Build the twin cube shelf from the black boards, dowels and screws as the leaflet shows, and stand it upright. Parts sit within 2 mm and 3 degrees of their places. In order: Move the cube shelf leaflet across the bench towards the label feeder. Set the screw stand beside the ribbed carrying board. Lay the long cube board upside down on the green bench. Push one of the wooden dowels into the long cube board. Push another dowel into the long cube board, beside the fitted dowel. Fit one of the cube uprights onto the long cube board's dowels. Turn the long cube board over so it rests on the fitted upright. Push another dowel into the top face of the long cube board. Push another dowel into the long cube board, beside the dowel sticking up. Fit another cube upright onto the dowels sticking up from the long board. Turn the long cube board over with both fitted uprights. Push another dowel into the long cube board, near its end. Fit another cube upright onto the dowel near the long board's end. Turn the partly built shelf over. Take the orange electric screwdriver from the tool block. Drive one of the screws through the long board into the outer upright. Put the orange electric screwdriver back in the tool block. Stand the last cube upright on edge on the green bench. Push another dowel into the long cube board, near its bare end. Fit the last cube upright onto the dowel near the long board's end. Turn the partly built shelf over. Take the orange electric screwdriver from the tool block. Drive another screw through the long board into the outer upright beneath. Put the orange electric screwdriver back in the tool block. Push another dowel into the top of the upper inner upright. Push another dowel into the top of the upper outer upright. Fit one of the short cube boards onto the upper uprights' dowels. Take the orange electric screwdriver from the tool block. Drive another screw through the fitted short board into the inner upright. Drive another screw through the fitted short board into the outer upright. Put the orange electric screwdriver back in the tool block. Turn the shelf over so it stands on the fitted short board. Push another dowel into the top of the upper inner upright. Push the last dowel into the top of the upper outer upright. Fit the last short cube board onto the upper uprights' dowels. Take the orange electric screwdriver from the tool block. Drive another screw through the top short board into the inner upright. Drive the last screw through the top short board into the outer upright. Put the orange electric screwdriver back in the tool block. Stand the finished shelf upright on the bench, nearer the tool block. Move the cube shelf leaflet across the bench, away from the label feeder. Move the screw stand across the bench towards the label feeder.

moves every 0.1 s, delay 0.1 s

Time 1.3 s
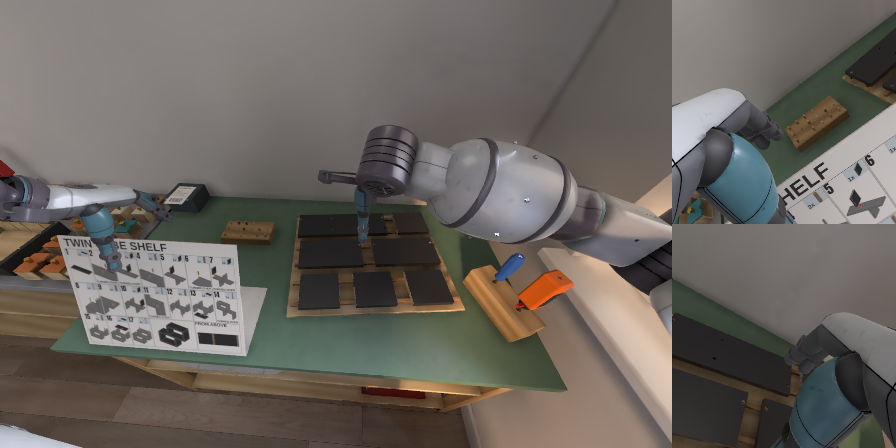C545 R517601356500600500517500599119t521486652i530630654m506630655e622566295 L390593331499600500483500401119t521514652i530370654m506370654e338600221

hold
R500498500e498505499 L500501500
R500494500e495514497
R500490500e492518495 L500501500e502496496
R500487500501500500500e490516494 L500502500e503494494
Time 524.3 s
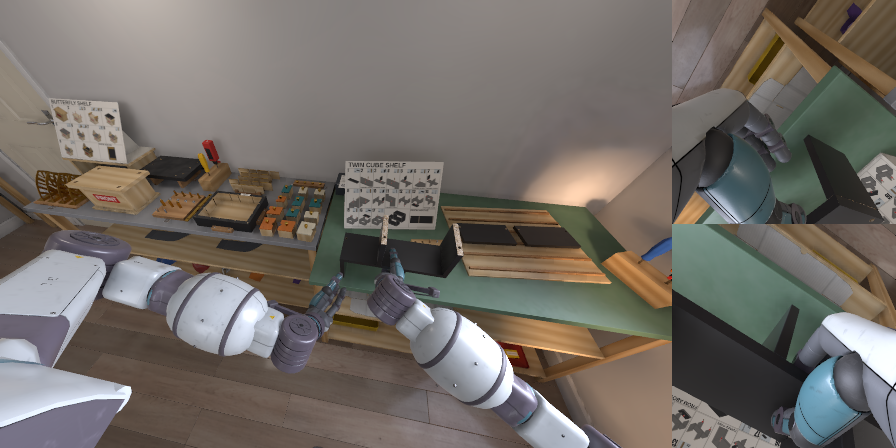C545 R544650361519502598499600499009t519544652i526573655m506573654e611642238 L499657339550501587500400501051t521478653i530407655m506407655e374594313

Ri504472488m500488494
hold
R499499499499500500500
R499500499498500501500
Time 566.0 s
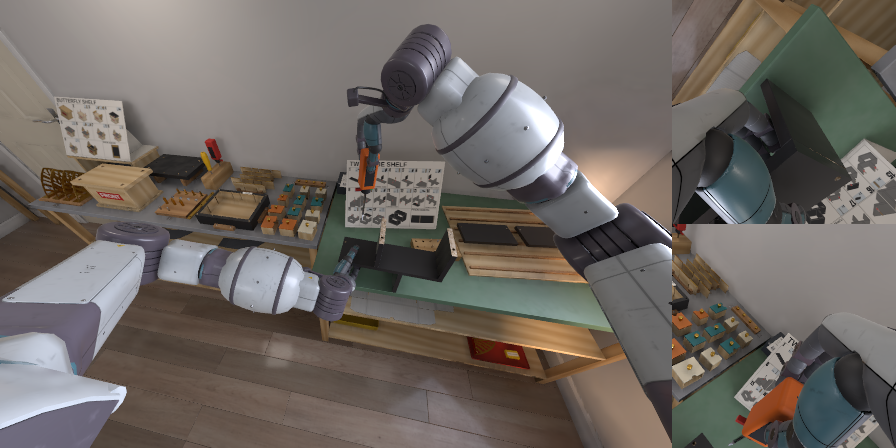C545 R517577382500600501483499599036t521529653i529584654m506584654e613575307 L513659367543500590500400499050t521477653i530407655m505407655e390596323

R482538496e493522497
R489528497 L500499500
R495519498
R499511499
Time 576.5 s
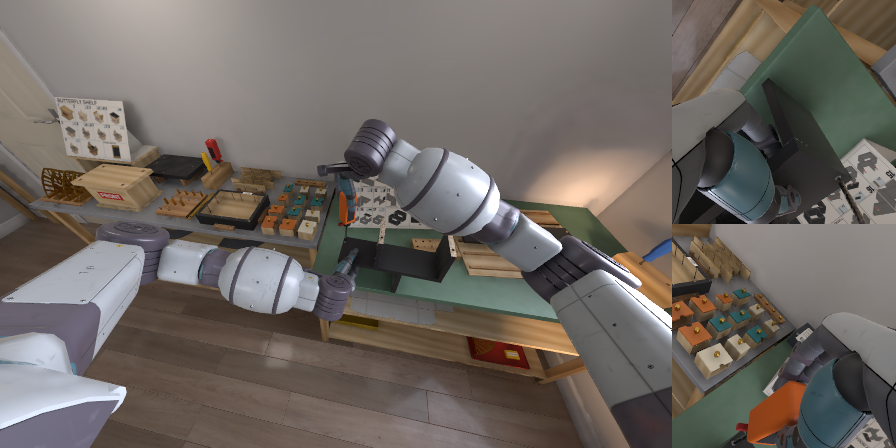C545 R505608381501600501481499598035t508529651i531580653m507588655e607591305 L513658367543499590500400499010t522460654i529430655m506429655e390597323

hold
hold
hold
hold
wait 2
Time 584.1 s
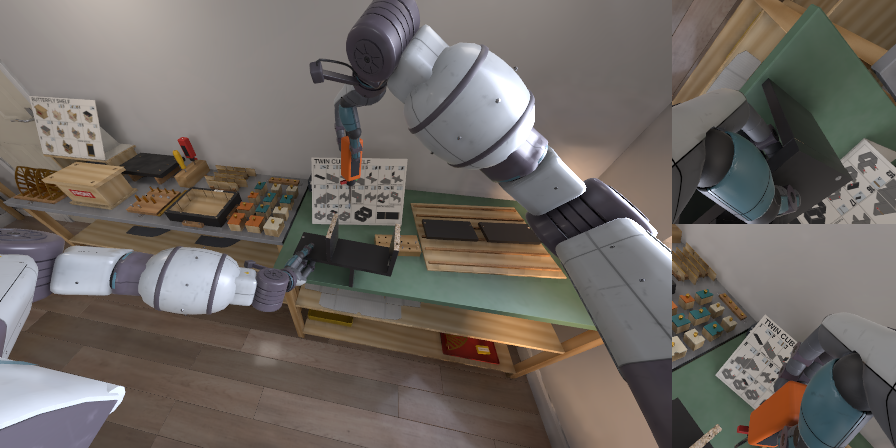C545 R505566381501600500483500598035t507529651i530580654m507588655e602568316 L473658373543499590500400499010t521460654i530430655m505430655e357581304

Rt509539488 L481501503e489490491 B500483500
L481501503e490490491 B501483500
L482501503e490491491 B501483500
L482501502 B500483500
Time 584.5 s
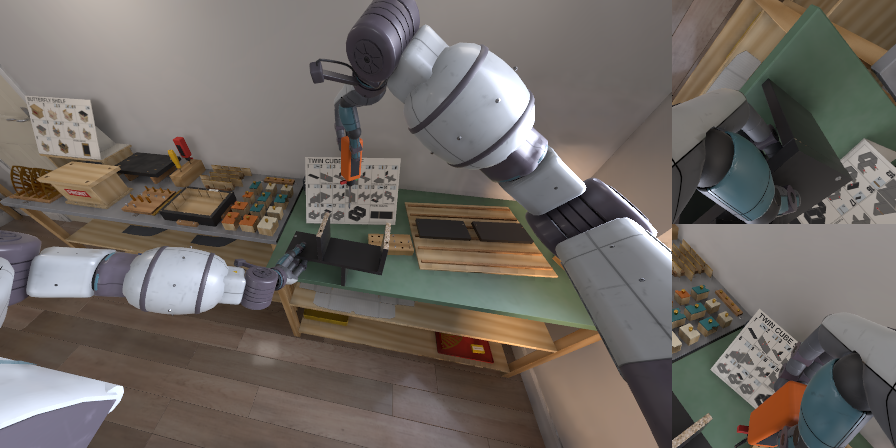C545 R505566381501600500483500598035t507529651i530580654m507588655e602568316 L466659374543499590500400499010t521460654i530430655m505430655e353578300

L483501502 B500484500
L483501502 B500485500
L484501502 B500485500
L484501502 B500485500
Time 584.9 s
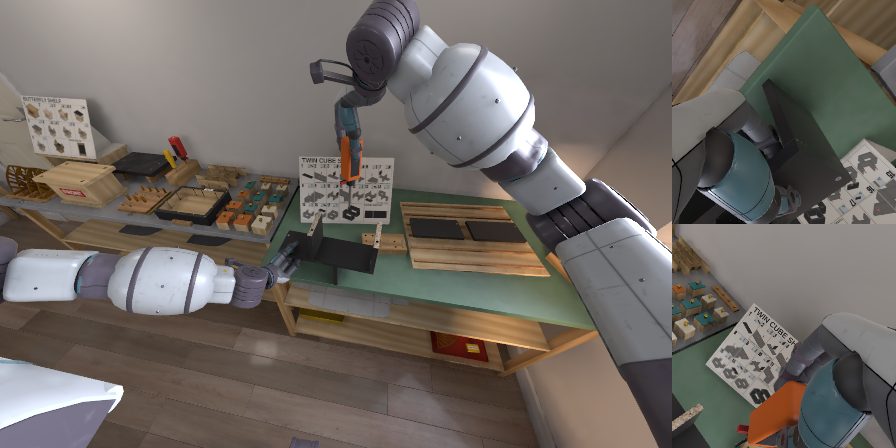C545 R505566381501600500483500598035t508529651i530580654m507587655e602568316 L460659375543499590501400499010t521460654i530430655m505430655e349575296

L485501502 B501486500
L486501501500499499500 B501487500
L487501502 B500488500
L487501502 B500489500
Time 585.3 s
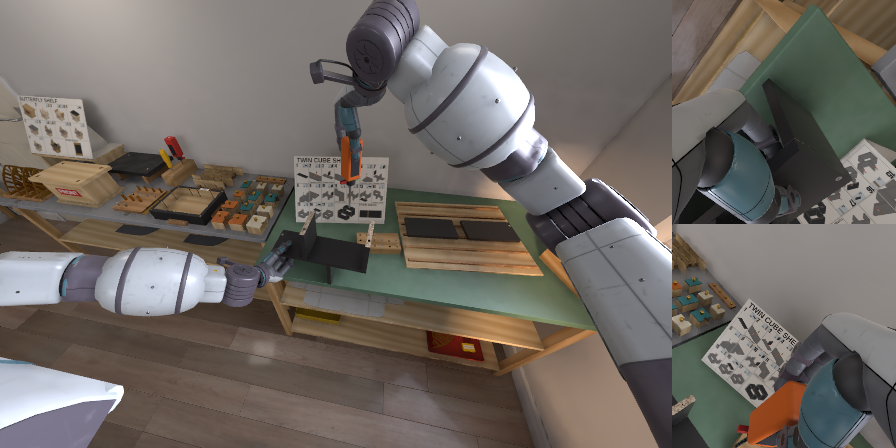C545 R505566381501600500483500598035t508529651i530580654m507587655e602568316 L453659376543499590500400499010t521460654i530430655m505430655e346573291

L488500501 B500490500
L489501501 B500490500
L490501502 B500491500
L491500501 B500492500
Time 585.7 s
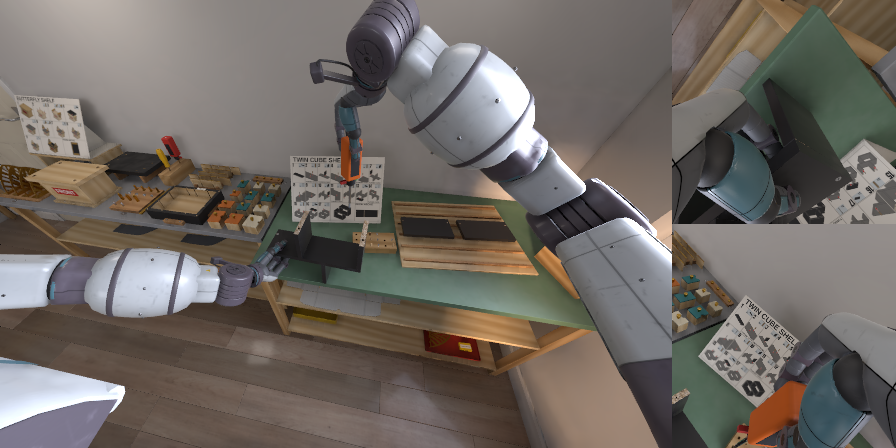C545 R505566381501600500483500598035t508529651i530580654m507587655e602568316 L450659376543499590500400499010t521460654i530430655m505430655e344571290

L492500501 B500493500
L493501501 B500494500
L494501501 B501495500
L495501501 B501496500
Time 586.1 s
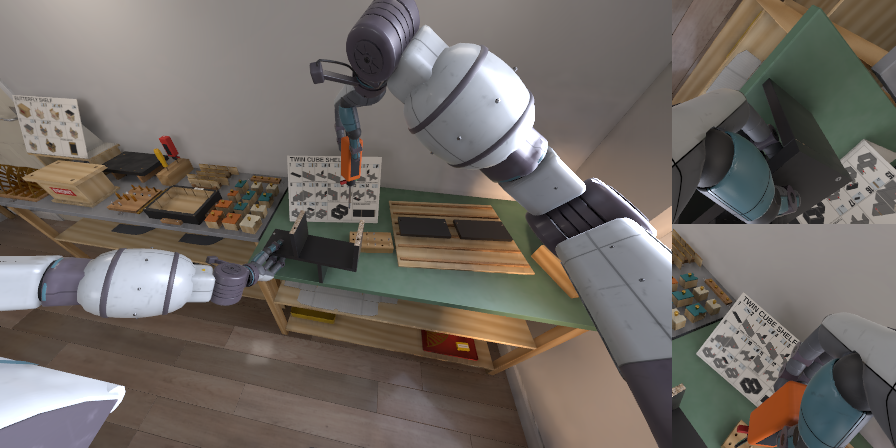C545 R505566381501600500483500598035t508529651i530580654m507587655e602568316 L446659377543499590500400499010t521460654i530430655m505430655e342570288

L496501501 B500497500
B500498500
L498500500
hold
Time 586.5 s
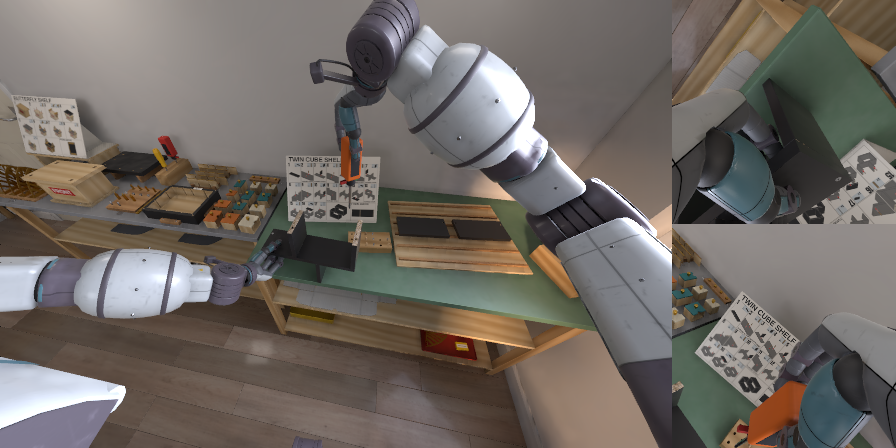C545 R505566381501600500483500598035t508529651i530580654m507587655e602568316 L445659377543499590500400499010t521460654i530430655m505430655e342570287

hold
hold
R501499500 L500500500
R506500499 L501500500
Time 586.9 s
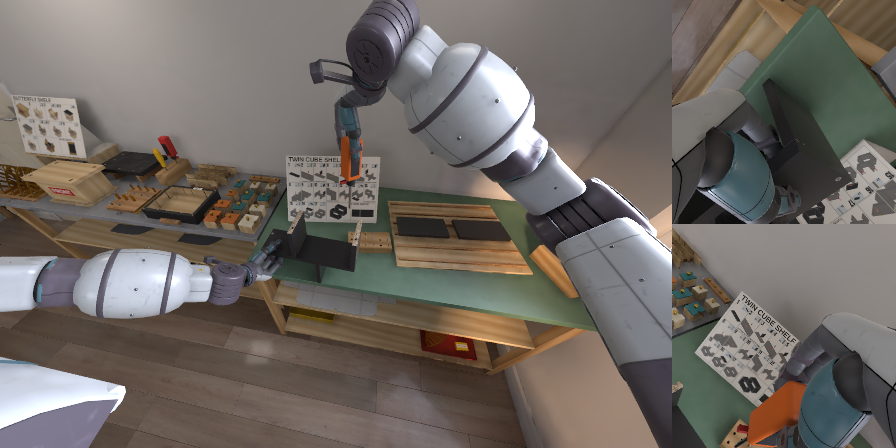C545 R505566381501600500483500598035t508529651i530580654m507587655e602568316 L445659377543499590500400499010t521460654i530430655m505430655e342570287

R513502498 L502500500
R525505497500501500500
R536507496 L502500500
R547509495500502500500
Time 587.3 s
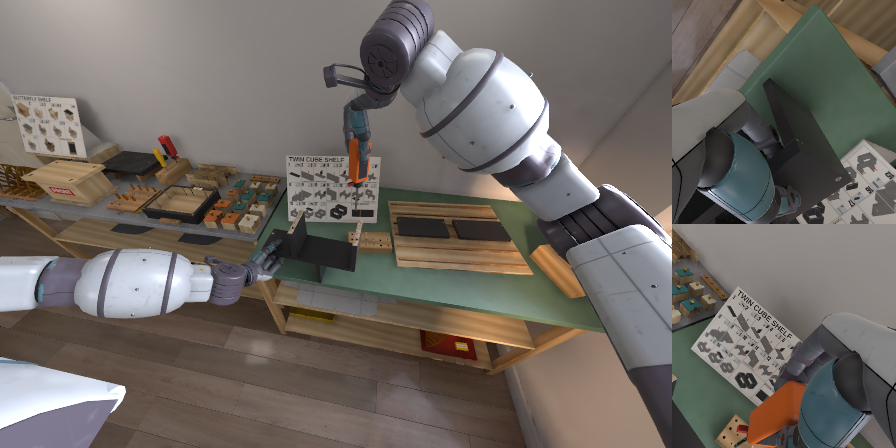C545 R512568380501600500483500599035t508529651i530580654m507587655e606570313 L446659377543499591500400499010t521460654i530430655m505430655e342570287

R552511494500502500500
R554511495500502500500
R554511495500502500500e539506466
R554510494499502500500e538503465
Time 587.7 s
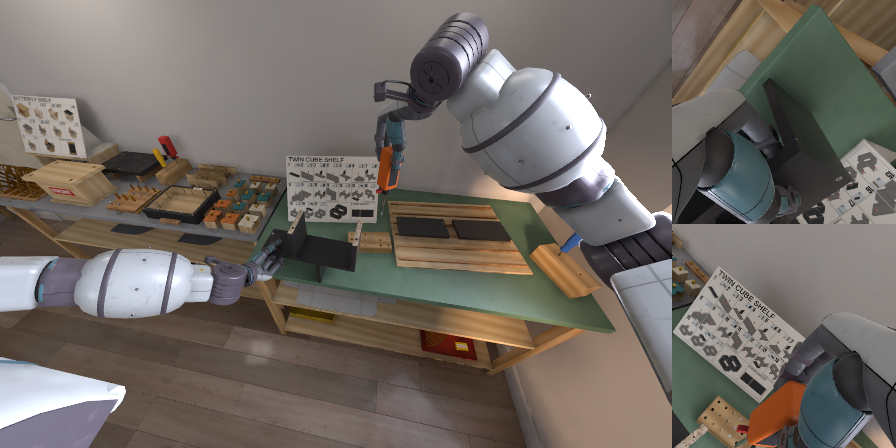C545 R533573378501600501486499599035t508529651i530580654m507587655e621574302 L445659377542499591500400499010t522460654i530430655m506430655e342570287

R554510494499502500500e536503464
R554511494e533504463
R554511494500502500500e532504462
R554511494500502499500e530502461
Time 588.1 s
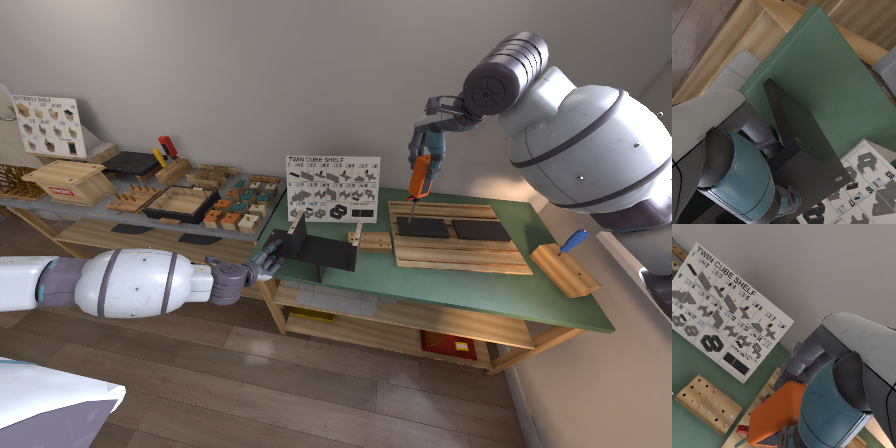C545 R555577376501600500488500599035t508529651i530580654m507587655e636576287 L445659377542499591500400499010t522460654i530430655m505430655e342570287

R554512494500503499500e528501461
R554510494e526499460
R554511494500502500500e524498460
R554511494500502500500e522496461
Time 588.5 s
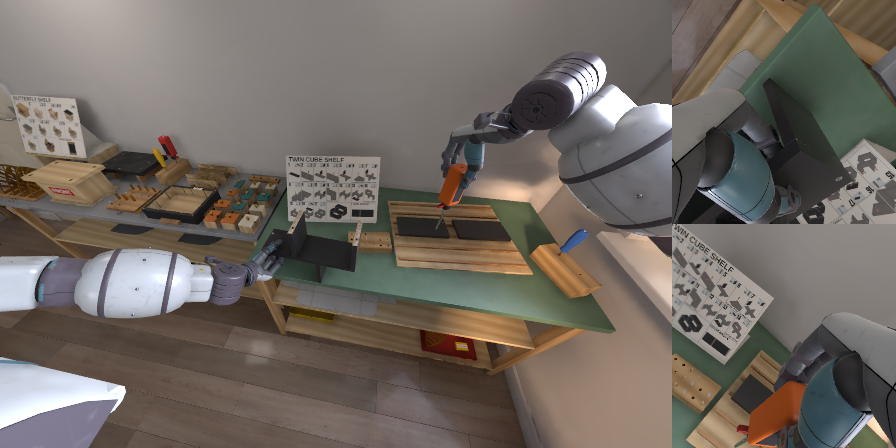C545 R577582373501600500491500600035t508529651i530580654m507587655e647577271 L446659377542499591500400499010t522460654i530430655m505430655e342570287

R554511494500502500500e520495462
R554511494500502500500e518494463
R554511494500502500500e517493464
R554511494500502500500
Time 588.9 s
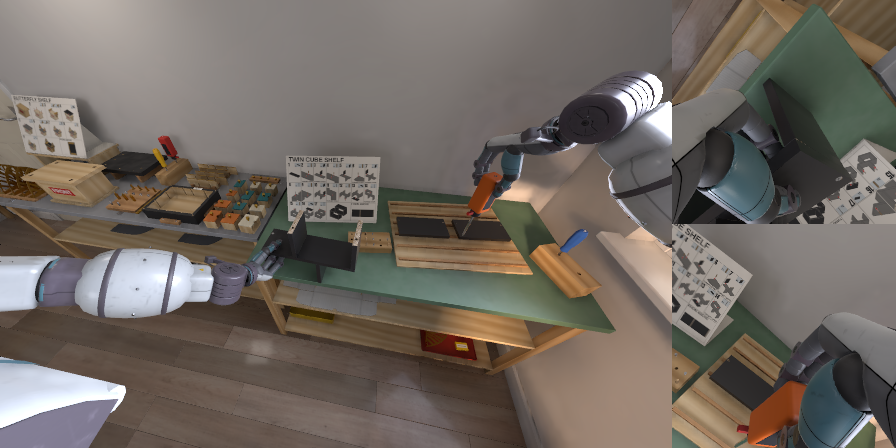C545 R602588370501600501494499600035t508529651i530580654m507587655e658574251 L446659377542499591500400499010t522460654i530430655m505430655e342570287

R554511494500502500500
R554510494500502499500
R554510494500502499500
R553511494500502500500
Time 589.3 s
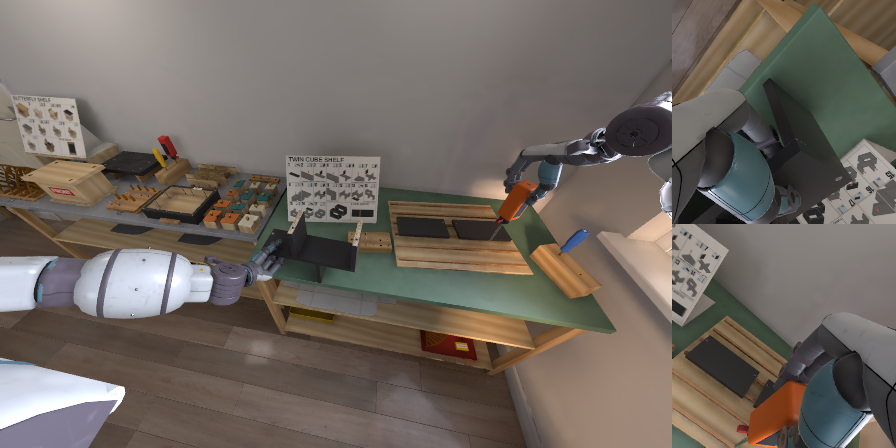C545 R622592368501600501496500600035t508529651i530580654m507587655e661572241 L445658377542499591500400499010t522460654i530430655m505430655e342570287

R554511494501503500500
R554511494
R554511494500502500500
R553511494500502500500e504490484
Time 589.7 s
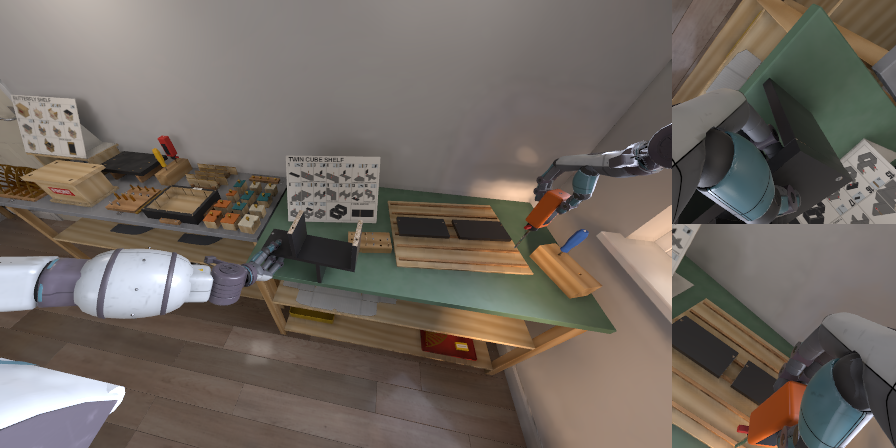C545 R647597365501600501500499600035t508529651i530580654m507587655e664568229 L445658377542499591500400499010t522460654i530430655m505430655e342570287

R554511494
R554510494501502499500
R554512494500502499500
R553511494500503500500t507539488m501481493
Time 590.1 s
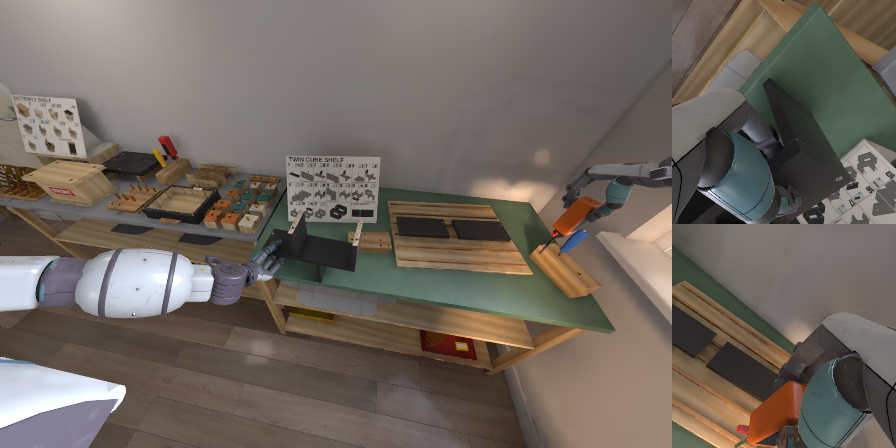C545 R669602363501600501502499600035t508529651i530580654m507587655e665566225 L446659377542499591500400499010t522460654i530430655m505430655e342570288

R553510494
R553510494500502499500
R553511494500502499500
R552512494500502499500
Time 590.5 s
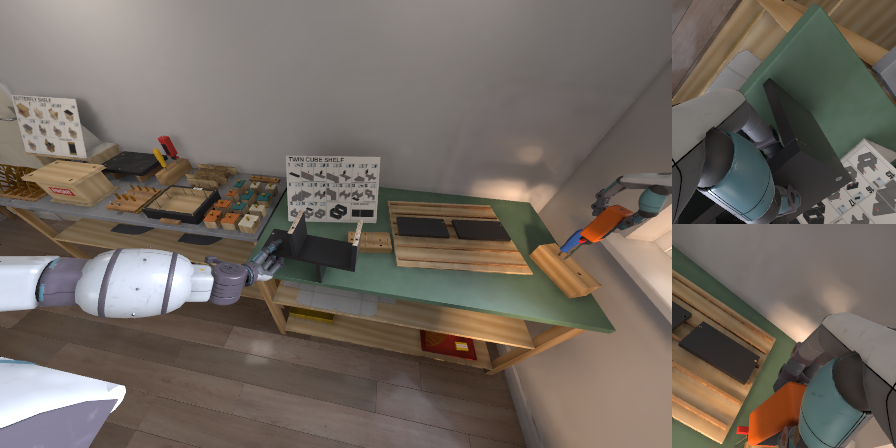C545 R688606361500600501505499600034t506529651i531579653m508587655e665566225 L446659377542499591500400499010t522460654i530430655m505430655e342570288

R549513494500502499500
R540515496e498503508
R529518497501501499500t510539488m499482493
R517518498
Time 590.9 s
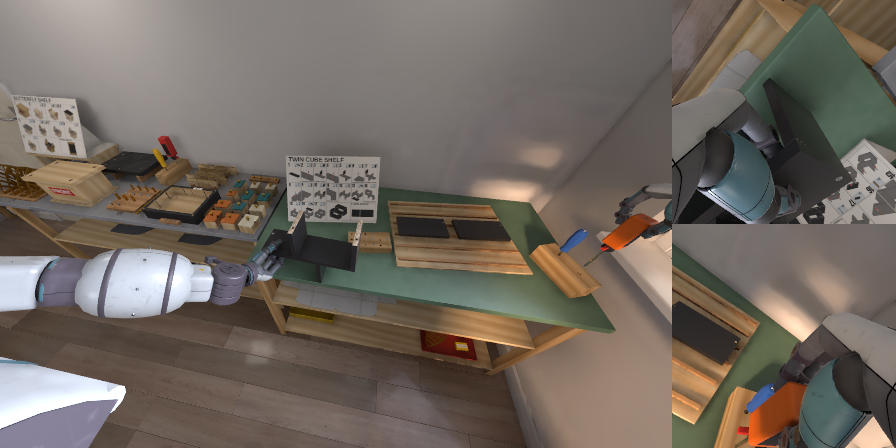C545 R708614359500600502507498600034t506529651i531579653m508587655e664569229 L446659377542499591500400499010t522460654i530430655m506430655e342570287

R508516499500501499500
R502509500
R500504500
hold
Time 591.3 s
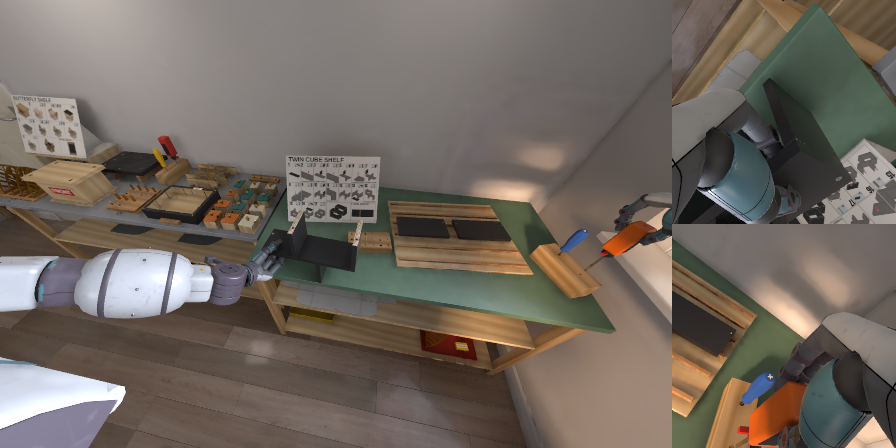C545 R710618359501600502508498600034t506529651i531579653m508587655e664570229 L446658377543499591500400499010t522460654i530430655m505430655e342570287

hold
Rt511540488
hold
hold
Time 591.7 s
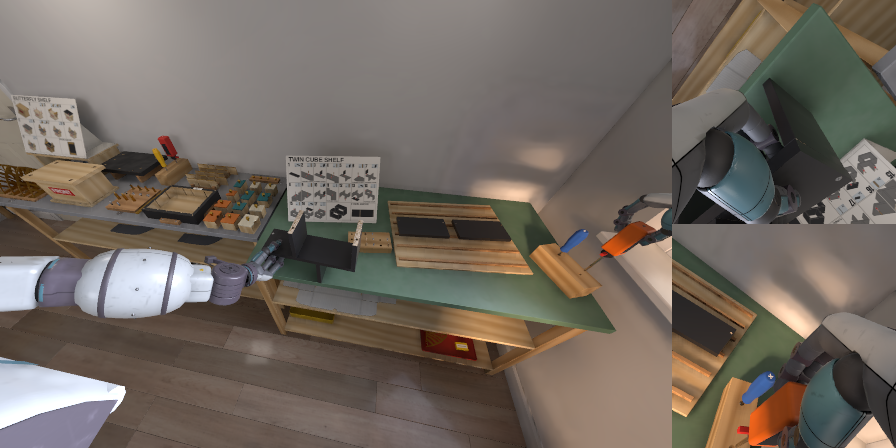C545 R710619359501600502508498600034t506529651i531579653m508587655e664570229 L446659377543499591500400499010t522460654i530430655m505430655e342570287

hold
R500498500
R499498500
hold
hold
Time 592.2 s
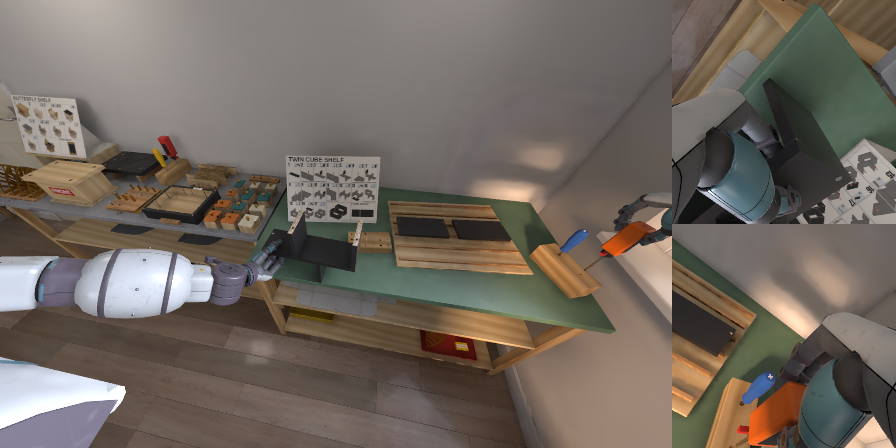C545 R710618359501600502508498600035t507529651i531579653m508587655e664570229 L446659377543499591500400499010t522460654i530430655m505430655e342570287

hold
R501501500500502500500
R501504500500504501500
R501507500500506501500
R501509501501506500500t512540488
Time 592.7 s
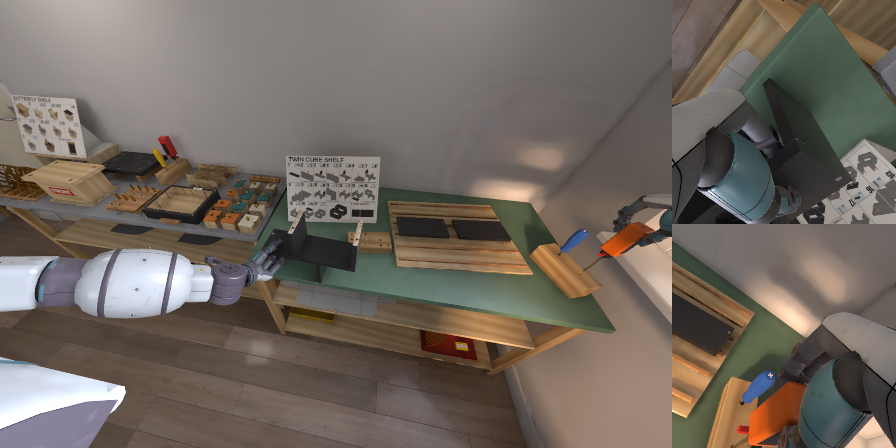C545 R710620359500600502512498599035t507529651i531579653m508587655e664570229 L446659377543499591500400499010t522460654i530430655m505430655e342570287

R501508501501504499500
R500507500
R500506500
R500507499
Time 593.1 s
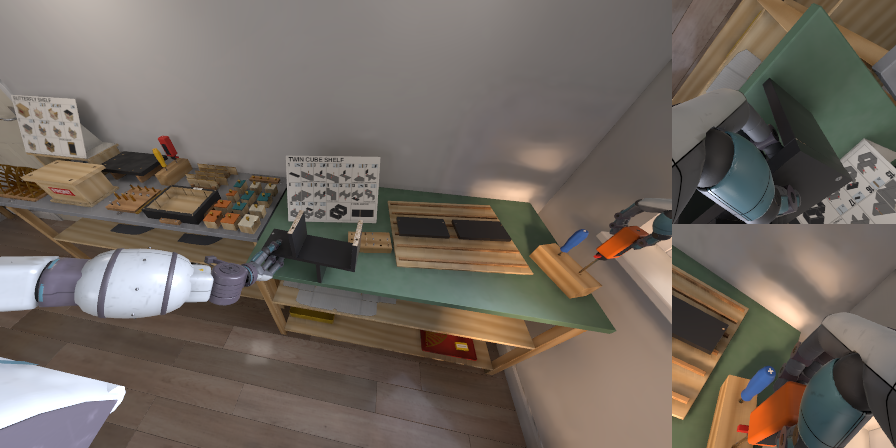C545 R710623359501600503516497599035t508528652i531579654m508587655e664571228 L446659377543499591500400499010t522460654i530430655m505430655e342570287

R500505500
R500504500
R499501500500500500500
hold
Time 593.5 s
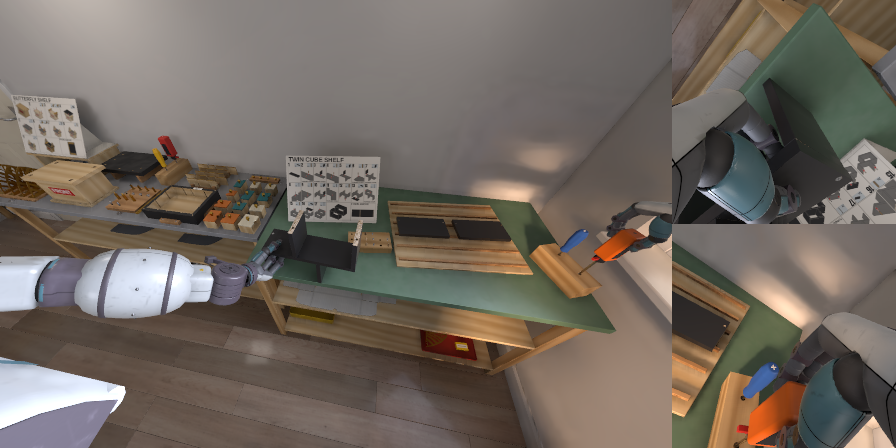C545 R710626359501600502516498599035t508528652i531579654m508587655e664572228 L446659377543499591500400499010t522460654i530430655m506430655e342570287

hold
hold
R500503500
R500508500
R500515500
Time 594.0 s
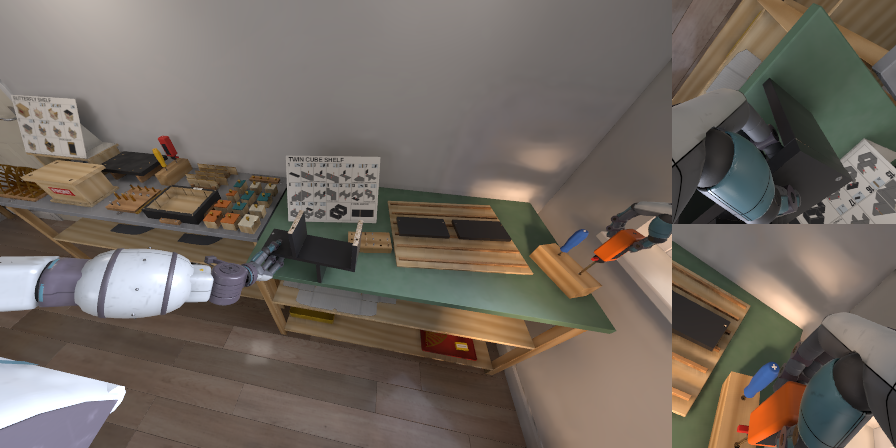C545 R710627359501600502516498599035t508528652i531579654m508587655e664573228 L446659377543499591500400499010t522460654i530430655m505430655e342570287

R500520500
R500523500
R500521500
R500514500
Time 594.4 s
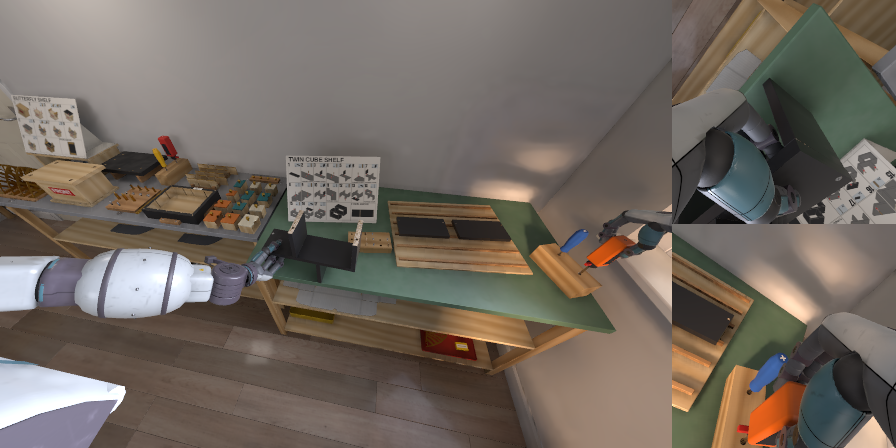C545 R710634359501600502516498599035t508528652i531579654m508587655e663575228 L446659377543499591500400499010t522460654i530430655m506430655e342570287

R500509500
R500505500
hold
hold
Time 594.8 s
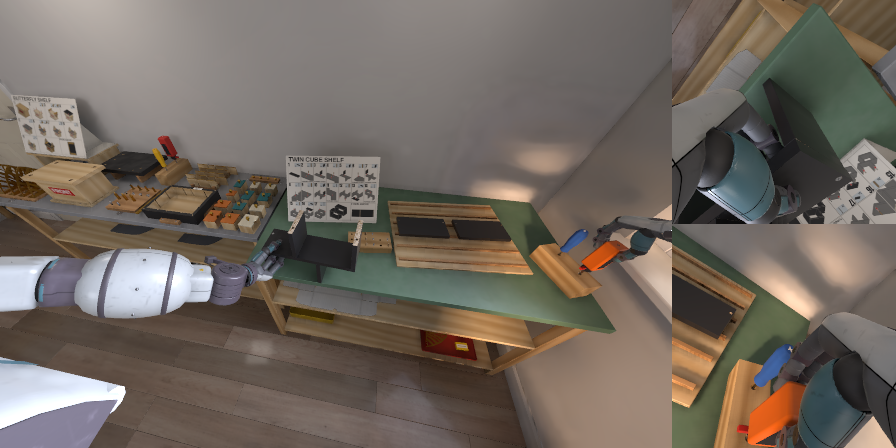C545 R711639359501600502516498599035t508528652i531579654m508587655e662577229 L446659377543499591500400499010t522460654i530430655m505430655e342570287

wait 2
R500501500t505521496i499489497m499491498
Rt501500500i500499500m500499500
Rt500499500i500501500m500501500
hold
Rt500501500i500501500m500501500
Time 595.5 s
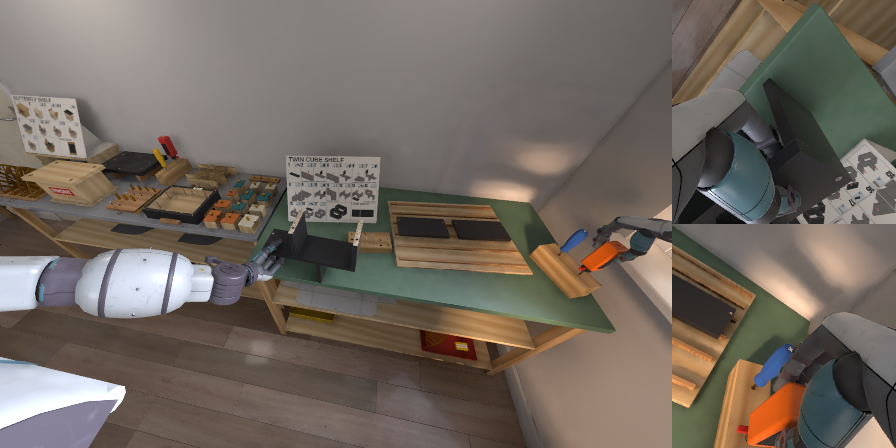C545 R711639359501600502516498599038t508525652i531580654m508588655e662577229 L446659377543499591500400499010t522460654i530430655m505430655e342570288

Rt501500500i500501500m500501500
Rt501496500i500506500m500505500
Rt508493500i500512500m499510499
Rt511492501i499514501m499511500
Rt510492501i499513501m499511500
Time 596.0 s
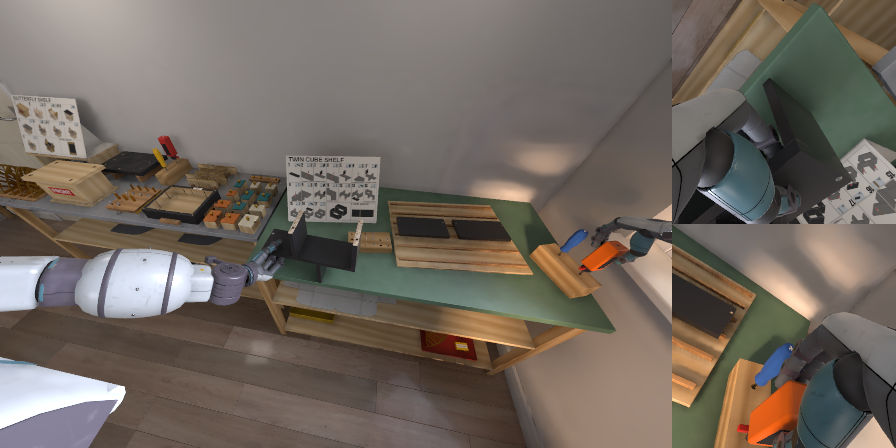C545 R711639359501600502516498599052t512521652i531589654m507595654e662577229 L446659377543499591500400499010t522460654i530430655m506430655e342570287

Rt506495501i499509500m499506500
Rt503498501m499502500
Rt502500500i500502500m499499500
Rm500498500
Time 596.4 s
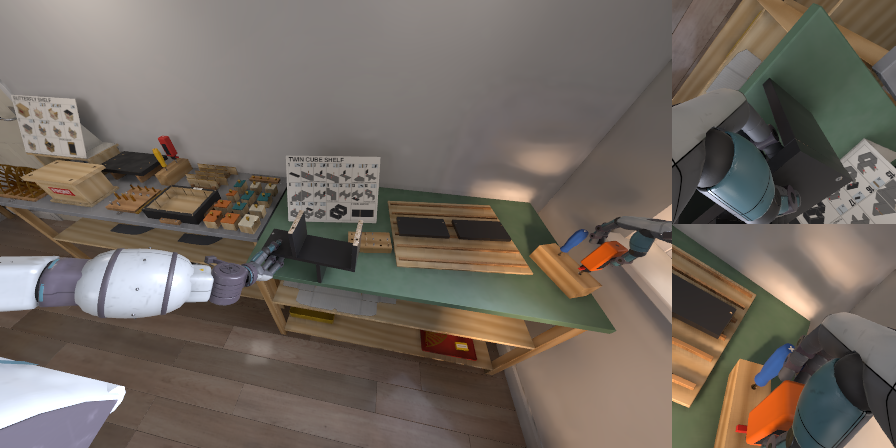C545 R711639359501600502516498599066t521515653i530601654m506602655e662577229 L446659377543499591500400499010t522460654i530430655m505430655e342570287

Rm500498500
hold
R500499500
R500497500
R500493500
R500487501
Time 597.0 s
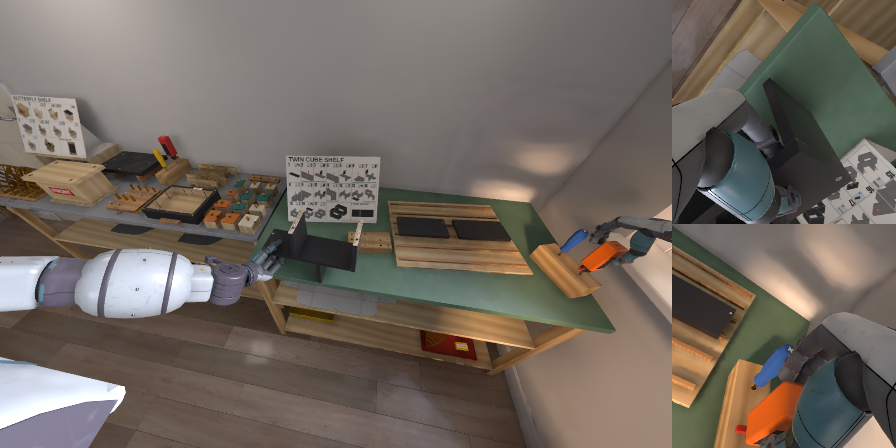C545 R711639359501600502516498599065t521515653i530601655m506601655e662577229 L446659377543499591500400499010t522460654i530430655m505430655e342570287

R500479501
R500472500
R500469499e504486498
R500469500e504485499
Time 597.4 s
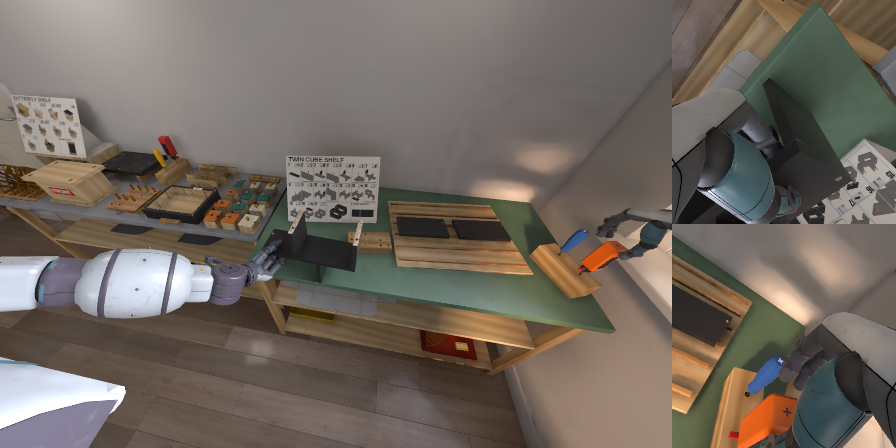C545 R710629359501600502516498599065t521515653i530601655m506601655e663575228 L446659377543499591500400499010t522460654i530430655m505430655e342570287

R500474500e502491499
R500482500e502495502
R501490500
R501495501
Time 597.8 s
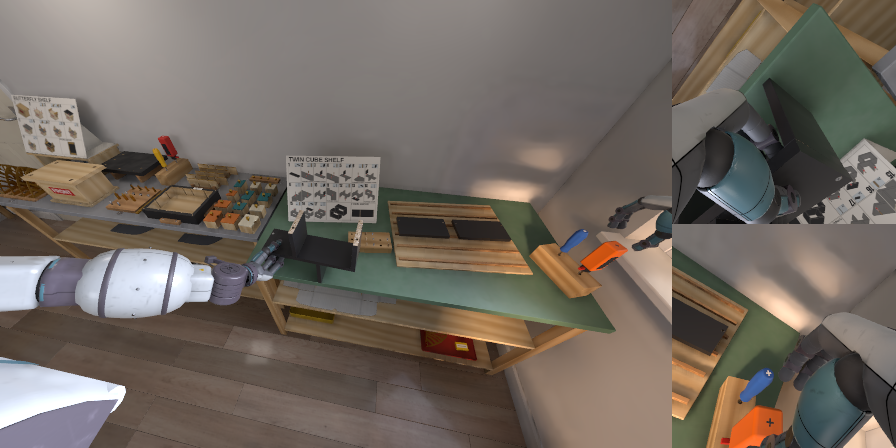C545 R710620359501600502516498599065t521515653i530601655m506601655e664570228 L446659377543499591500400499010t522460654i530430655m505430655e342570288

R500499500
hold
hold
Rt501499500i500501500m500499500
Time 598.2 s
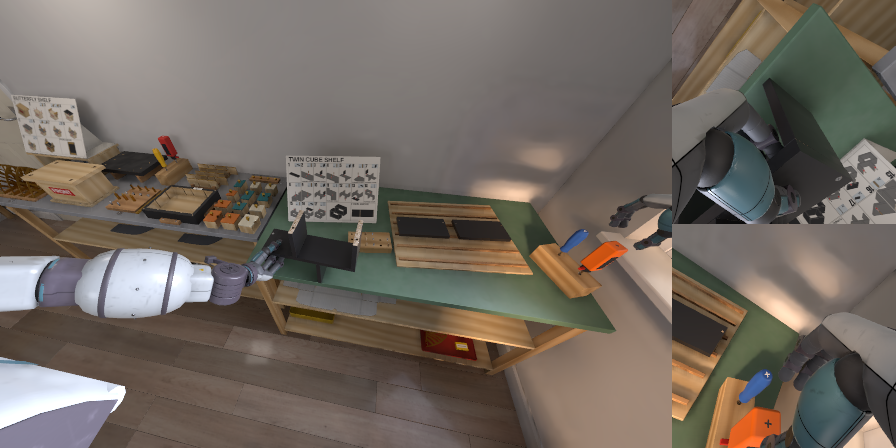C545 R710619359501600502516498599065t521515653i530601655m506601655e664570228 L446659377542499591500400499010t522460654i530430655m505430655e342570287

Rt500493501i498509501m500488497
Rt500483501i495519501m501464475
Rt500475500i493521500m502456451
Rt501478498i494519497m502469446 Lt501483495
Rm501488468
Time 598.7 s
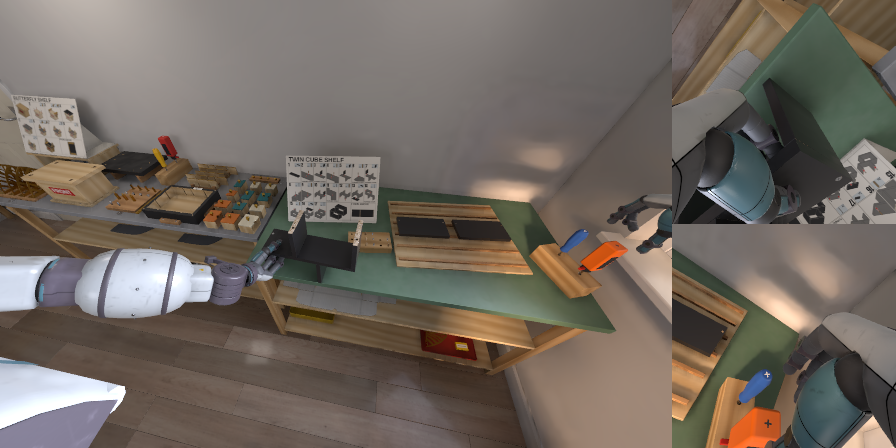C545 R710619359501600502516498599076t521495654i524622655m507559619e664570228 L446659377543499591500400499010t522460654i530430655m505430655e342570287

Rm501497488
Rm500500494
hold
hold
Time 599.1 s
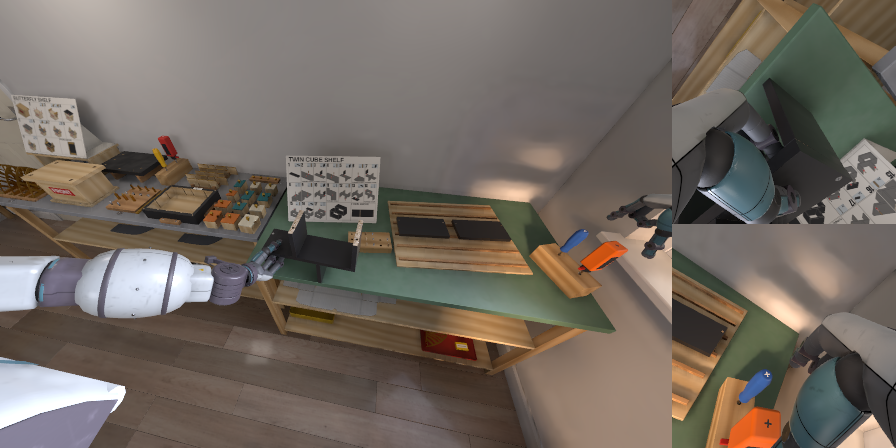C545 R710619359501600502516498599085t522487652i522629653m508554596e664570228 L446659377543499591500400499010t521460654i530430655m505430655e342570287

L501500500 B500501500
L502500500 B500502500
L503500500 B500503500
L504500500 B500504500
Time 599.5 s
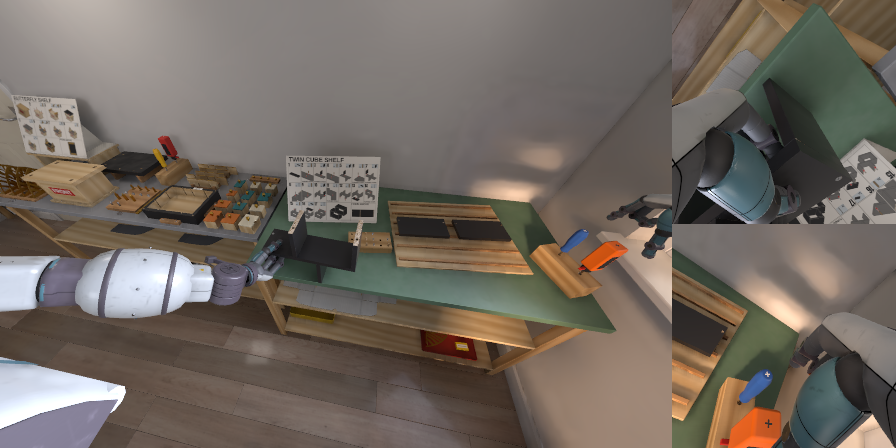C545 R710619359501600502516498599085t522486652i522629653m508555593e664570228 L446659377542499591500400499010t521460654i530430655m505430655e342570288

L505500499 B500505500
L506500499 B500506500
L507500499 B500507500
L508500499 B500507500
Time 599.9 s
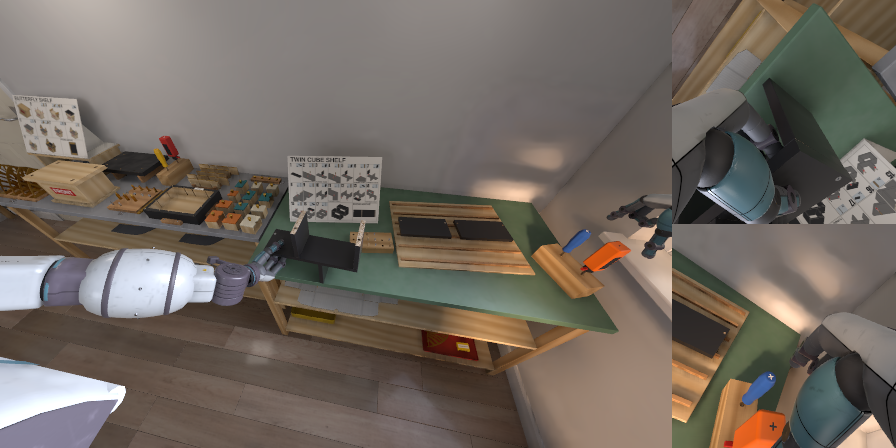C545 R710619359501600502516498599085t522486652i522629653m508555593e664570228 L448659377542499591500400499010t521460654i530430655m505430655e343571289

L509500499 B500508500
L509500499 B500509499
L510500498 B500511499
L511500498 B500511500
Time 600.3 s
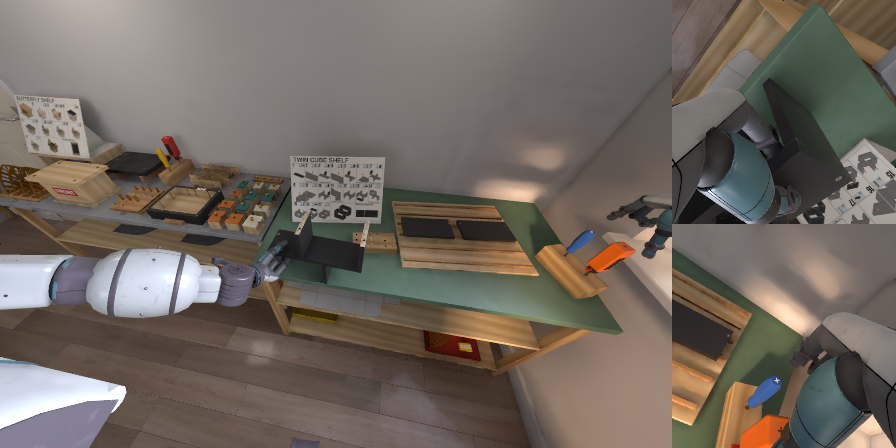C545 R710619359501600502516498599085t522486652i522629653m508555593e664570228 L451659376542499591500400499010t521460654i530430655m505430655e344572290

L512500498 B500512500
L513500498 B500513500
L513500498 B500514500
L514500498 B500514500
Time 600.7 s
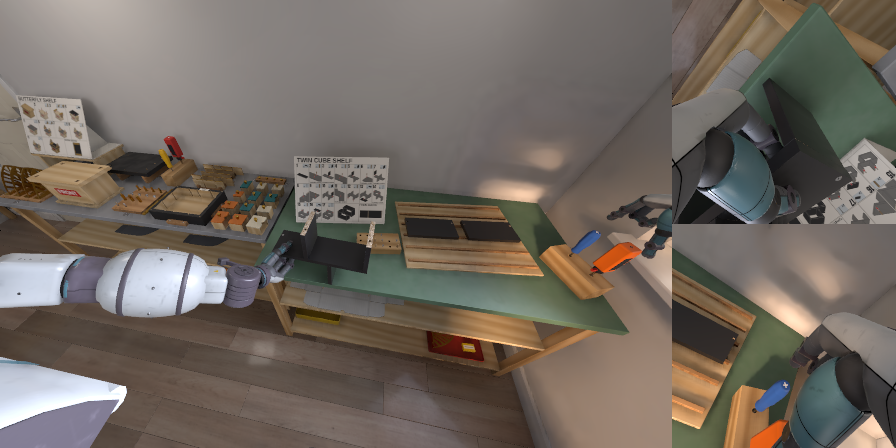C545 R710619359501600502516498599085t522486652i522629653m508555593e664570228 L456659375542499591500400499010t521460654i530430655m505430655e347574293

L514500497 B500514499
L515500497 B500515499
L516500497 B500516500
L516500497 B500516500
